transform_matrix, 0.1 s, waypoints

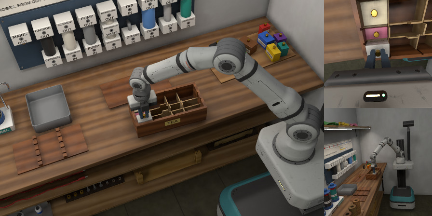R 560 -361 109, 0 1 -100, -100 6 0, 14. Base. Camera 822 657 1463, -20 -59 -78, -93 36 -3
matrix: -0.062 -0.998 -0.004 0.560 -0.998 0.062 0.005 -0.361 -0.005 0.004 -1.000 0.109; gripper: 0.014
base: 0.000 0.000 0.000

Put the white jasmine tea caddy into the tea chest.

matrix: -0.053 -0.999 -0.004 0.560 -0.999 0.053 0.005 -0.361 -0.005 0.004 -1.000 0.086; gripper: 0.007
